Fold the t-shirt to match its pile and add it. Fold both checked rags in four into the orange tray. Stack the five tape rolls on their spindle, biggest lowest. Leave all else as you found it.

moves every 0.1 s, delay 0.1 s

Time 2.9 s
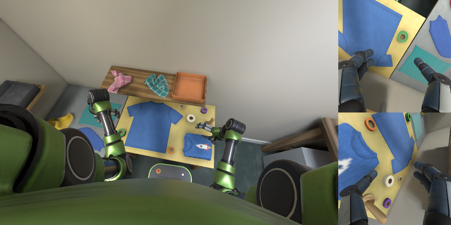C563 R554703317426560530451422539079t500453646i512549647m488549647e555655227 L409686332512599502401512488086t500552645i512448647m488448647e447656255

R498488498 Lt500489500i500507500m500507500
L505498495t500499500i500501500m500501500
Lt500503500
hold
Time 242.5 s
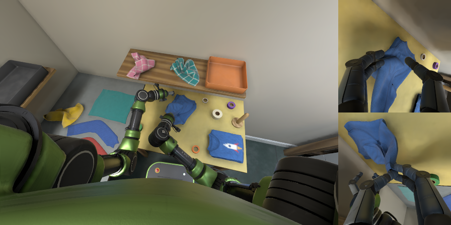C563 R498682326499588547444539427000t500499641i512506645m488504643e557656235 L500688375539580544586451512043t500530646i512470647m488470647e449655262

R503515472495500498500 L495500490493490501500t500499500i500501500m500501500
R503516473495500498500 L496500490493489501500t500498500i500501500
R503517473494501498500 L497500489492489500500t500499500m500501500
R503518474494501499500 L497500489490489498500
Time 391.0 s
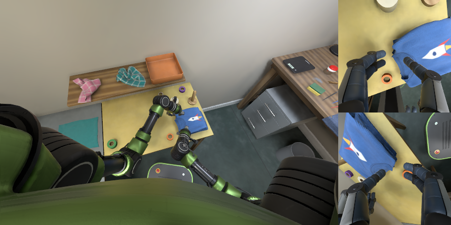C563 R524703313506595532467532411039t500471646i512527647m488527646e577650220 L510704352508598519599494487038t500528646i512473647m488473647e453653264

R497483492496494502500 L485487490498491501500
R498487494496495502500 L488490492498493501500
R499491495 L492493494499495500500
L495496496
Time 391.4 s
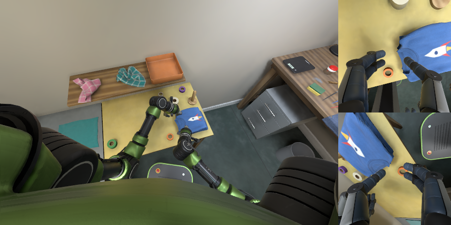C563 R524698311502596527473527408039t500471646i512527647m488527646e578649218 L506700349506598517600495497040t500529646i512472647m488472647e451654261

hold
hold
hold
R500498499
R500494499e500496500 L500495499e500496500
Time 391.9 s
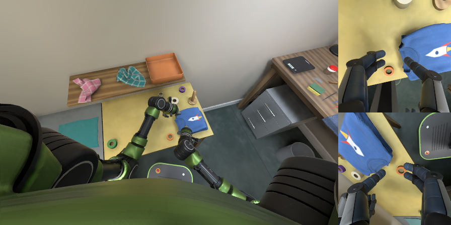C563 R523697311502596527473526407039t500471646i512527647m488527646e579649218 L505699349506598517600494499040t500529646i512472647m488472647e451654260

R500487499e500488500 L500487499e500488500
R499478499e500480500 L500477499e500480500
R499470499e500475501 L500469499e500474501
R499467499e499473501 L499467499e500472501
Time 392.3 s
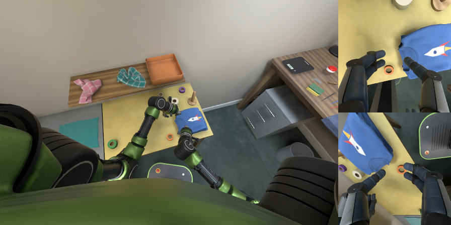C563 R523694310501596527473526407039t500471646i512527647m488527646e579646218 L505696348506598518600494498040t500529646i512472647m488472647e451651260

R500467499e499472500 L499467499e500472501
R500470499e500472500 L499470499e500472501
R500472499e500472500 L500472499e500472501
R500472499e500472500 L500472499e500472500
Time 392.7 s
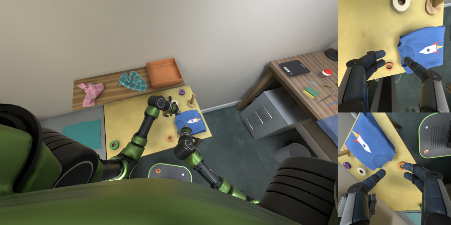C563 R523693309502596527472526408039t500471646i512527647m488527646e577646216 L505695347506598517600494497040t500529646i512472647m488472647e450650259

R500475499e500472500 L500475499e500472500
R500481499e500475500 L500481499e500475500
hold
hold
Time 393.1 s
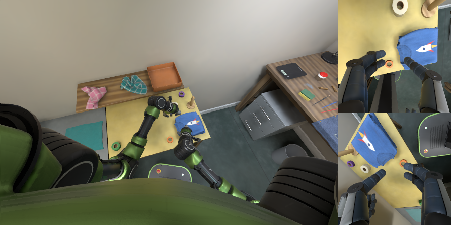C562 R528694312502596527471526408039t500471646i512527647m488527646e581646219 L510696351506598517600495496040t500529646i512472647m488472647e454651263

hold
hold
R500496500 L498495498500499499500
R500492502500501499500 L495491498500498498500
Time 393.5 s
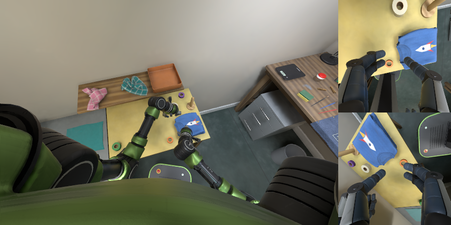C563 R522699310502596527472526408039t500471646i512527647m488527646e575652216 L504702348506598517600494497040t500529646i512472647m488472647e448656260

R501486505500502499500 L491484498499496497500
R502481509500504499500 L487478497499494496500
R504476512500505499500 L483471497498491494500
R505471515501506499500 L480466497498490493500
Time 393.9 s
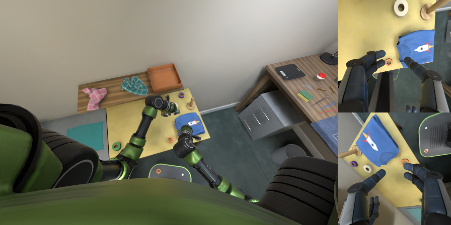C563 R522694313504596526469526409039t500471646i512527647m488527646e572653218 L500696348509598517599490503040t500529646i512472647m488472647e447657258

R505468516501506498500 L478463497498489492500
R506467516501507498500 L478462497498489492500
R506467517500507498500 L478462496498489492500
R506466516500507498500 L478461496498488492500
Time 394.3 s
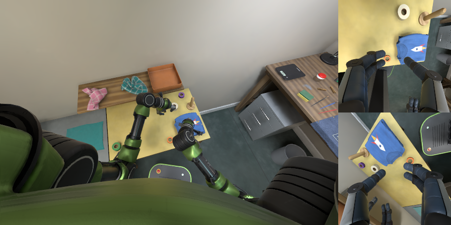C563 R524684318507596527463527411039t500471646i512527647m488527646e567655222 L494684347516597516597481515040t500529646i512472647m488472647e446657255

R506466517501506498500 L478461496498488492500
R505466516501506498500 L478461496498488492500
R505467516501507498500 L478461496498489493500
R506467516501507498500 L478462496498489493500
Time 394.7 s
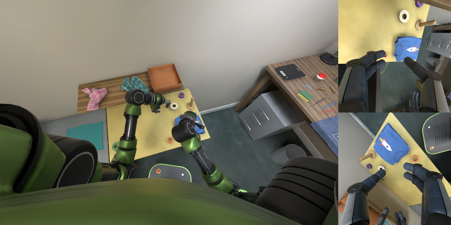C563 R526674324511596527457529414039t500471646i512527647m488527646e561656229 L487671346523596516592473528040t500529646i512472647m488472647e445657254

R506467517501507498500 L478462497498489492500
R506467517500506498500 L478462496498489492500
R505470515500506498500 L480465497499490493500
R504473513500505498500 L482469497499491494500
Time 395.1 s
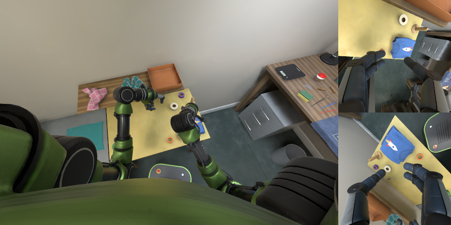C563 R528663329515595526452530418039t500471646i512527647m488527646e554657238 L480659346529594518585466540040t500529646i512472647m488472647e445657254

R503479510501504499500 L487476497499493495500
R503484507501503499500 L491482497499495497500
L495489498499497498500
hold
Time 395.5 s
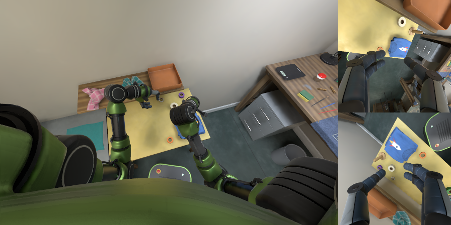C563 R529658332517595526449531420039t500471646i512527647m488527646e551656243 L476653345532593519581463546040t500529646i512472647m488472647e445657255

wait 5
L501499498
hold
hold
hold
hold
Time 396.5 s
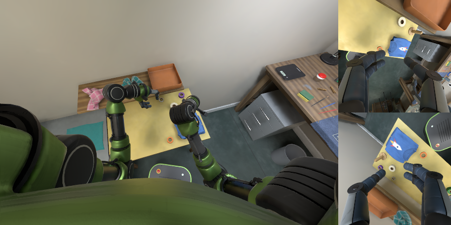C563 R529657332517595526449531420039t500471646i512527647m488527646e551656243 L476652345533593518580463546040t500529646i512472647m488472647e445657256

B501499508
B503498522
B505497538
B507496552
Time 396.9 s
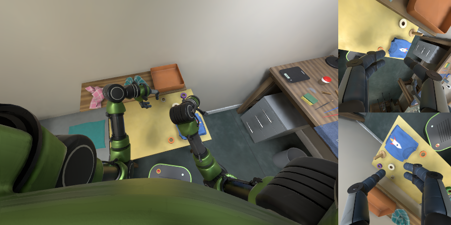C563 R525657335516595527453531417039t500471646i512527647m488527646e551656246 L471652345532593520578463550040t500529646i512472647m488472647e445657255

L500500500 B509495563
B510495570
B511495572
B510495571
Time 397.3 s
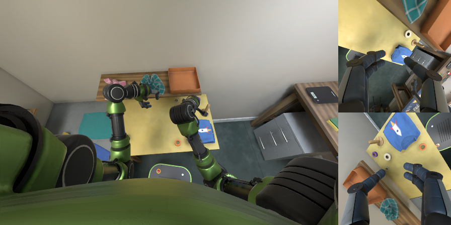C563 R525657333515595527454531417039t500471646i512527647m488527646e552656245 L471652342531593520577463551040t500529646i512472647m488472647e445656251

B509495567
B508496558
B507496546
B504497531
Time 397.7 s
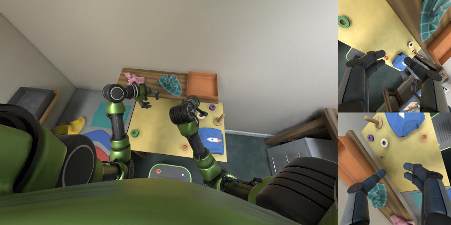C563 R527656335516595527451531418039t500471646i512527647m488527646e551655247 L473651346532593519579462549040t500529646i512472647m488472647e445655256

B502499515
hold
hold
hold
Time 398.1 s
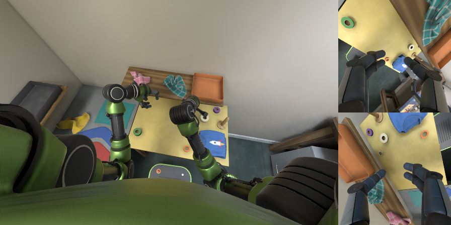C563 R528655338517595526449531419039t500471646i512527647m488527646e550655249 L475650350532593519580463547040t500529646i512472647m488472647e444655261

hold
hold
R500500503 L501499503500500501500
R498499507499500501500 L501499508500500502500t500499500i500501500m500501500
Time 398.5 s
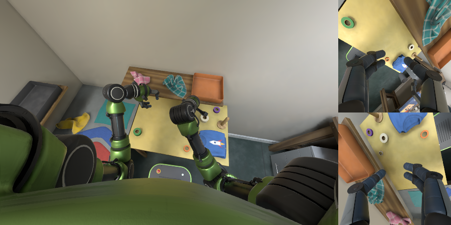C563 R530656334517595526449531420039t500471646i512527647m488527646e551655245 L476651347532593518580463547040t500529646i512472647m488472647e445655257

R496499515498500502500 L501499516501500503500
R494500521497500502500t500501500i500499500m500499500 L501500524501501505500t500498500
R492501529496499503500 L502500532501501506500t500499500
R491502533495499503500 L503499538501501508500t500498500i500501500m500501500
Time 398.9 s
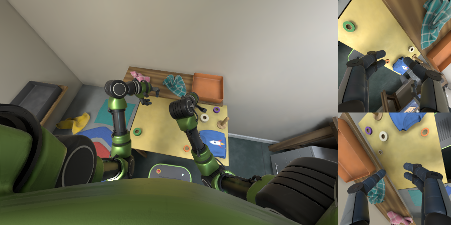C563 R528656340515596523448528419038t500472646i512527647m488527646e548654251 L476651354528594519582466546038t500528646i512473647m488473647e445655265

R491502536494499504500 L504499541501501508500t500499500
R491503536494499504500 L505499543502501509500
R492503534494499504500 L506500542502501509500t500501500
R492504533495499504500 L507500542502501509500
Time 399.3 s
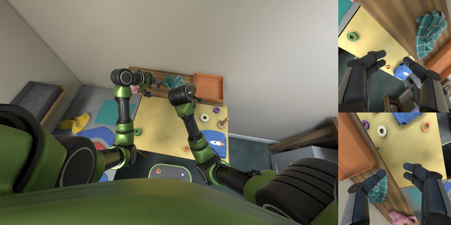C563 R523657356511598516449519416037t500472646i512527647m488527646e542651267 L476651371519596520585474545036t500527646i512473647m488473647e446652282

R493506532495499504500 L508503542501502508500
R493509531494499504500 L509505541501503508500
R494512529494498504500 L510509541501504508500
R495513528494498504500 L511512539501504508500
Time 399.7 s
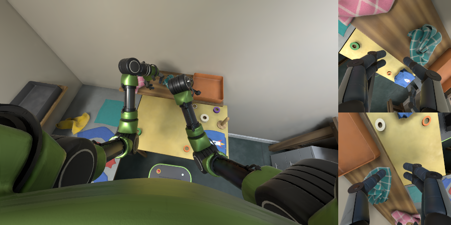C563 R521660366506599510449512415037t500472646i512527647m488527646e539648276 L479653385511597520589481542037t500528646i512474647m488473647e449648294

R495514524495498504500 L511513535501503507500
R496512520496499503500 L510512529501503506500
R497510514497499503500 L508510522501502505500
R499507509 L506507516501502504500
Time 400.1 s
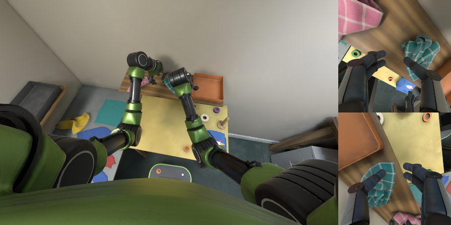C563 R519664373503600504451505413037t500472646i512527647m488527646e538645282 L481657395505598520591488539037t500528646i512474647m488473647e451644301

R499504505
hold
hold
hold
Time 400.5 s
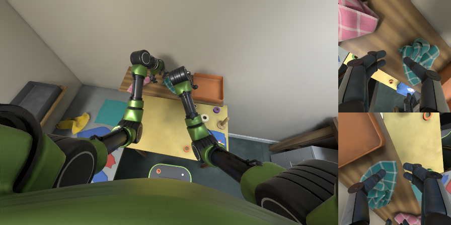C563 R519665375502600503451504413037t500472646i512527647m488527646e538644283 L482658398503598520592490538037t500528646i512474647m488473647e452643303

R501500500t500501500
R501501502
R502503504t500504499i500497500m500497500
R502505507499501500500t500502500i500498500m500498500 L501499499
R502506509t500504499i500497500m500497500
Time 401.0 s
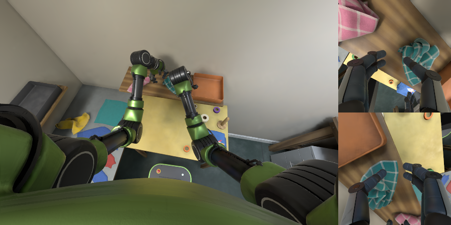C563 R519667377502600503451504413033t500475645i512525647m488525646e538644284 L482658398503598520592490538037t500528646i512474647m488473647e452643303

R502508511499502501500t500501500
R503509511t500504499i500497499m500497499
R503511510499502501500t500499500i500500501m500501500
R502512506t500499500i500499500m500499500
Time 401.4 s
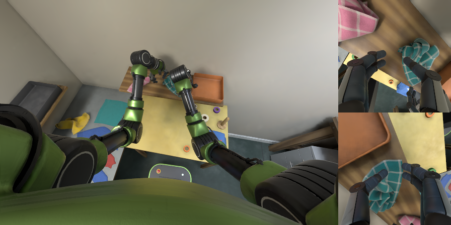C563 R520670381501600501449502414029t500477645i512523647m488523646e538642287 L482658398503598520592490538037t500528646i512474647m488473647e452643303

R501511503m500500501
R500509500
R500507499
hold
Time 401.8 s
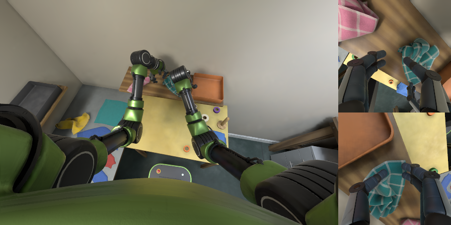C563 R520673381501600501448501414030t500476645i512523646m488523647e538642287 L482658398503598520592490538037t500528646i512474647m488473647e452643303

hold
hold
hold
R501501499
R502503500
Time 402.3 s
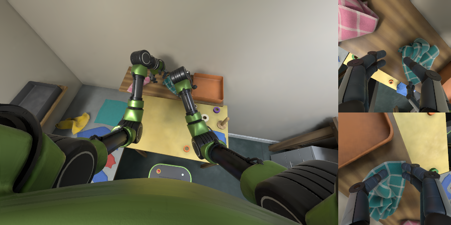C563 R520674381501600501448501414030t500476645i512523646m488523647e538642287 L482658398503598520592490538037t500528646i512474647m488473647e452643303

R502505500
R501505500
hold
R501503499i500501500
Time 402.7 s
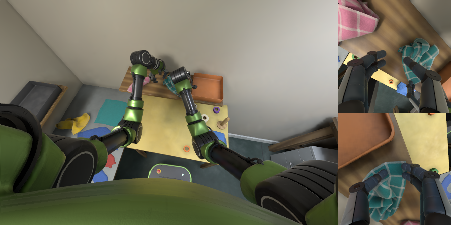C563 R520674382500600501448501414029t500476645i512522646m488523646e538642287 L482658398503598520592490538037t500528646i512474647m488473647e452643303

hold
R501502500i500501501
Rt500502500i500499500m500498500
R501502499t500509497i500493498m500492498
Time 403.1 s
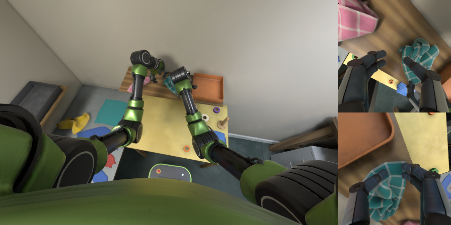C563 R520674382500600501448501414030t500476645i512523646m488523646e539642288 L482658398503598520592490538037t500528646i512474647m488473647e452643303

Rt500516494i500487496m500487496
R501501498t500517494i500486496m500486496
Rt500514494i500487496m500488496
R500500498t500507498i500493498m500493498
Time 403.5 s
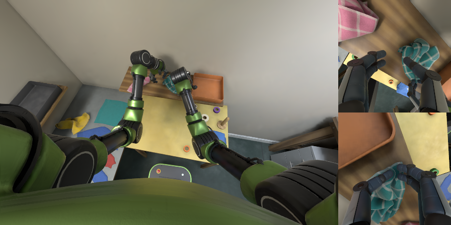C563 R520675382501600501448501414000t500493639i512509642m488509642e539642287 L482658398503598520592490538037t500528646i512474647m488473647e452643303

Rt500500502i500498501m500498501
R500502499t500495505i500503503m500502503
R500502499t500494504i500504503m500503502
R501503499t500495503m500503502
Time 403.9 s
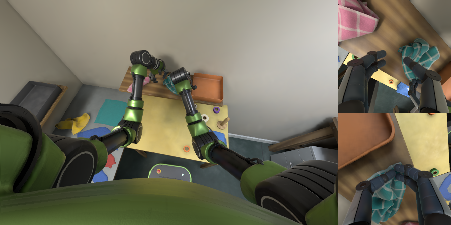C563 R520675382501600502448502414000t500492641i512508643m488508643e538642287 L482658398503598520592490538037t500528646i512474647m488473647e452643303

Rt500495503i500503502m500503502
Rt500495503i500504502m500504502
R501503499t500494503
Rt500492503i500506502m500506502
R501502498t500491504i500508503m500508503
Rt500490504i500509503m500509503
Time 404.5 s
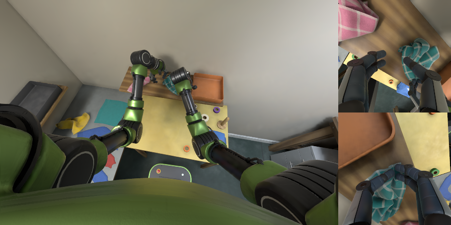C563 R520675382501600502448502414002t500490643i512510644m488510644e539642288 L482658398503598520592490538037t500528646i512474647m488473647e452643303

Rt500490504i500509503m500509503
Rt500489503i500509502m500509502
Rt500490502i500508502m500509502
R500503498i500508502m500508502
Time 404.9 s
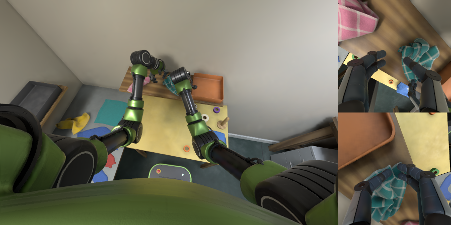C563 R520675382501600502448502414016t500482645i512516646m488516646e539642287 L482658398503598520592490538037t500528646i512474647m488473647e452643303

Rt500502500i500501501m500501501
R500502498t500510497i500495499m500495499
Rt500517494i500490497m500490497
Rt500519492i500487496m500486496
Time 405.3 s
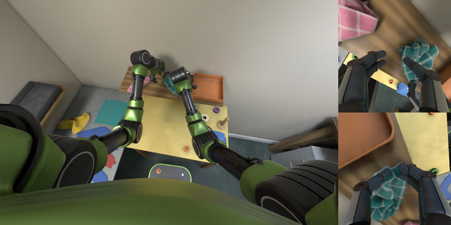C563 R520675382501600501448501414008t500488643i512513645m488513645e538642287 L482658398503598520592490538037t500528646i512474647m488473647e452643303

R501501499t500515493i500488496m500488496
R501501499t500507497i500493498
Rt500501501i500498500m500497500
R501501498t500498503i500501501m500500501
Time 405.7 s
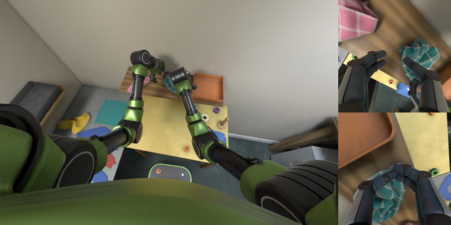C563 R520675382501600501448501414000t500498640i512506643m488506643e539642287 L482658398503598520592490538037t500528646i512474647m488473647e452643303

R501502498t500496503i500502502m500502502
R501503499t500496503i500502502
Rt500496503i500503502m500503502
R501503499t500496502
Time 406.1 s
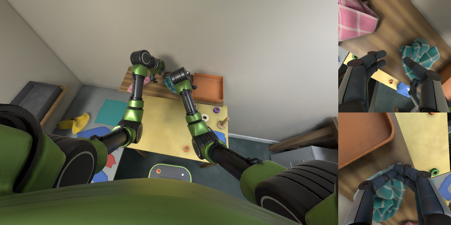C563 R520675382501600502448502414000t500495642i512506644m488506644e539642287 L482658398503598520592490538037t500528646i512474647m488473647e452643303

Rt500495502i500504502m500504502
R501502498t500494502i500504502m500504502
Rt500494503
Ri500505502m500504502
R500503498t500499501i500502501m500501501
Rt500502499i500498500m500498500
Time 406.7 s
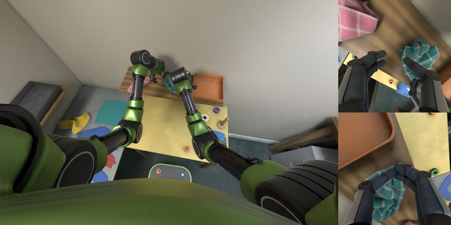C563 R520675382501600502448502414000t500493643i512508645m488507645e539642287 L482658398503598520592490538037t500528646i512474647m488473647e452643303

R500502498t500508497i500493498m500494498
Rt500515492i500488495m500488495
R501502499t500516491i500487494m500487494
Rt500515491m500487494
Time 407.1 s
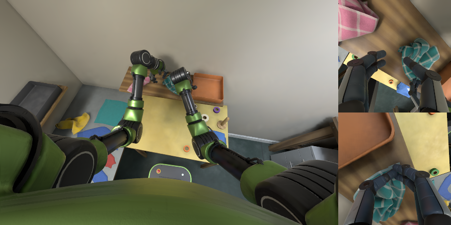C563 R520675382501600501448502414000t500498641i512503644m488504644e538642287 L482658398503598520592490538037t500528646i512474647m488473647e452643303

Rt500514492
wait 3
R500499499
R500497499
R500494499
R500489498
R500485498
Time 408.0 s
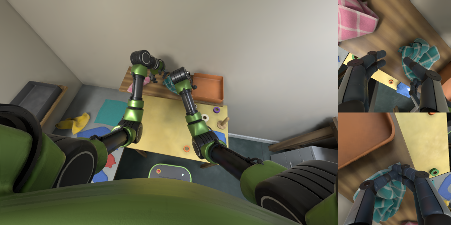C563 R520674382501600501448501414000t500499641i512503644m488503644e538642287 L482658398503598520592490538037t500528646i512474647m488473647e452643303

R500482498
R501481497
R501480497
R500481496
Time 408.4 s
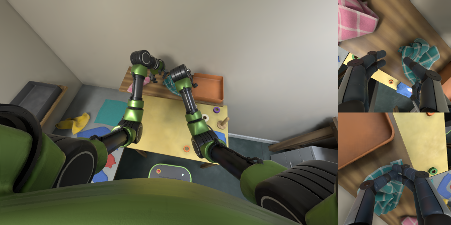C563 R520669381501600502448502414000t500499641i512503644m488503644e538642288 L482658398503598520592490538037t500528646i512474647m488473647e452643303

R500486496t500496505i500501503m500501503
R500491497
Rt500494503i500503502m500503502
Rt500507496i500493497m500493497
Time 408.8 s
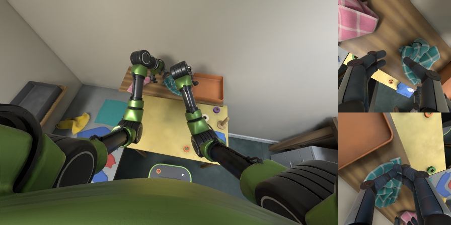C563 R520665381501600501448502414000t500496645i512505647m488505647e538641289 L482658398503598520592490538037t500528646i512474647m488473647e452643303

Rt500507496i500493497
Rt500508497
R500500499t500501501i500499500m500498500
R500500500500499500500m500499500
R499501501t500498500i500502500m500501500
R499502501500498500500t500495500i500505500m500504500
